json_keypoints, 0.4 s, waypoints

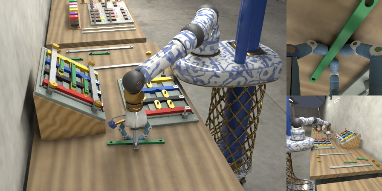R 475 489 -1, -2 1 -100, -12 -99 -1, 24, tips 0 -21 133, 17 10 132, -16 10 132. Base. Camera 627 1478 784, -15 -85 -51, -98 18 0
{"arm": {"points": [477.3, 487.3, 119.1, 478.0, 510.9, -0.6, 472.5, 467.0, -1.1], "thumb": [0.0, -21.4, 132.5], "index": [17.5, 9.6, 132.0], "middle": [-16.3, 9.9, 132.5]}, "base": [0.0, 0.0, 0.000]}

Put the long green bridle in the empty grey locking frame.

{"arm": {"points": [477.3, 487.5, 117.3, 477.2, 507.6, -2.5, 472.6, 470.8, -2.9], "thumb": [0.0, -24.2, 132.3], "index": [11.1, 6.5, 132.0], "middle": [-10.1, 5.3, 132.4]}}
